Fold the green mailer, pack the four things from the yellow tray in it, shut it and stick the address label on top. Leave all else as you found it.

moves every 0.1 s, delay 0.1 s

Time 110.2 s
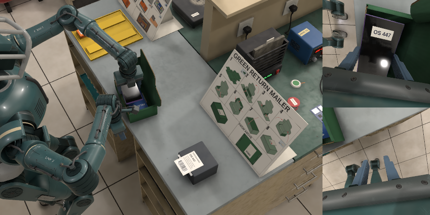C554 R457823451513599505537500407035e438758376 L463831511494599513594501535072e405764551

hold
hold
hold
hold
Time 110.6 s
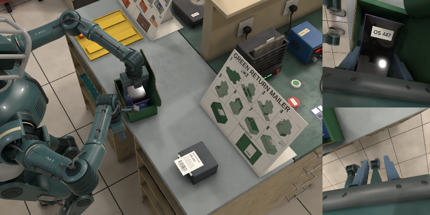C554 R457823452513599505537500407035e438758376 L467833512495599513593500537072e408768547

hold
L500499502
hold
hold
hold
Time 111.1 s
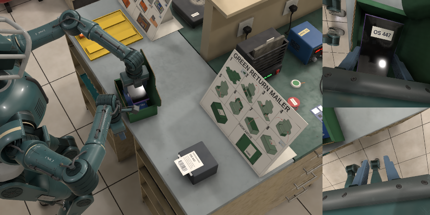C554 R457823452513599505537500407035e438758376 L467833513495599513593500537072e408768547

L498513500500501500500
L497527501
L497537501500501500500
L499536500
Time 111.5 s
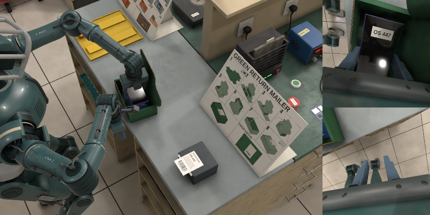C554 R457823452513599505537500407035e438758376 L466840513495599513593500536072e408772548

L500529499
L501519500500500500510
L500509500500500500506
hold
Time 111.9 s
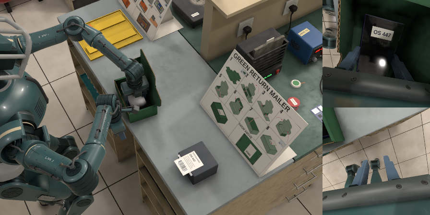C554 R457823452513599505537500407035e438758376 L466850513495599513593500536078e409777548

hold
L500503500
hold
hold
L500483500e498487500
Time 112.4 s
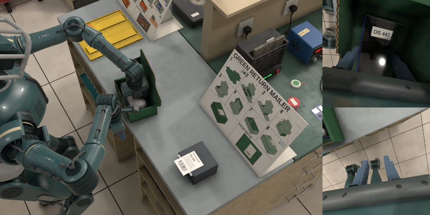C554 R457823452513599505537500407035e438758376 L466851513495599513593501536078e409777548

L498464501500501499506e495475503
L491454505500504499500
L480461511499508501500
L466473522497514502500
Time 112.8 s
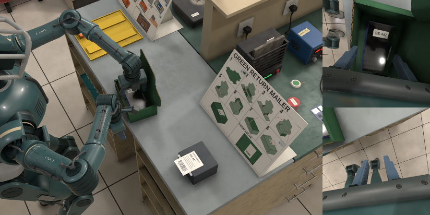C554 R457823452513599505537500407035e438758376 L462835515496599512595500531084e405767553

L454483532495520502500
L447489539495524502500e456489559
L447492542495524502500e452494555
L450494545495524502500e448501551
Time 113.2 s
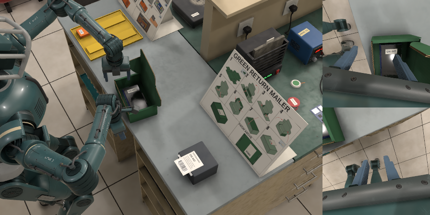C554 R457823452513599505537500407035e438758376 L442830530497600507600503500084e389762576

L454496548495523503500e446507546
L458500554495522503500e443512541
L462502557496522503500e443515535
L466505560496521503500e444517528
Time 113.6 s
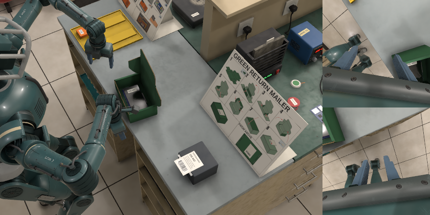C554 R457823452513599505537500407035e438758376 L426829548496600501596504472084e371765589

L469506562496521503500e448518521
L471507563496520502500e452518515
L473507563496520502500e455517511
L474507563496519502500e461516507
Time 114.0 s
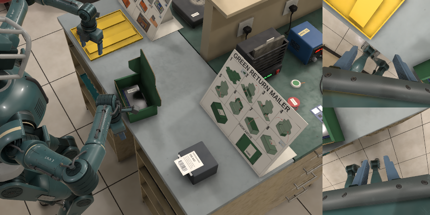C554 R457823452513599505537500407035e438758376 L412831576493600496581504442084e344774600

L475508562497519502500e468514504
L475508562497518502500e475511502
L475508563497518502500e482509501
L474508564497517502500e486506500
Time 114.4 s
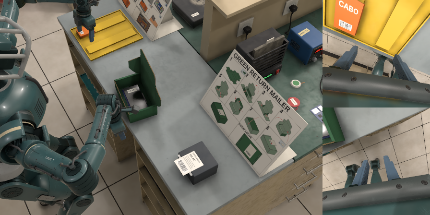C554 R457823452513599505537500407035e438758376 L402834602489599493563501423084e333779601

L475508559497516501500
L484504537498510501500
hold
L501500501501501500500
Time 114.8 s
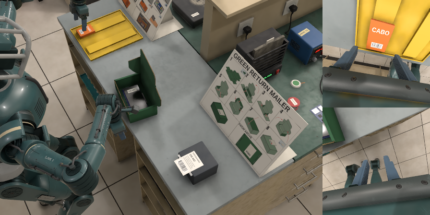C554 R457823452513599505537500407035e438758376 L395836618487599491551499414084e330780601

hold
L501502501501500500497
L505513502
L509525504500500500497
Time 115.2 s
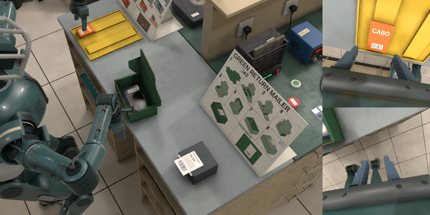C554 R457823452513599505537500407035e438758376 L396838618487599492551500414081e331781601

L510530505500500500496
L508527504
L505523503
L504519502
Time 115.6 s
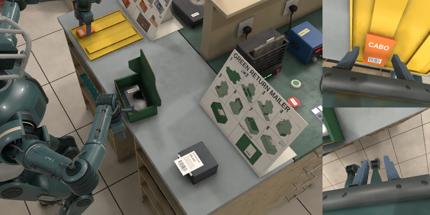C554 R457823452513599505537500407035e438758376 L399850620487599492551500414077e336783601

L502511501
L501504500
hold
L500501500500500500497
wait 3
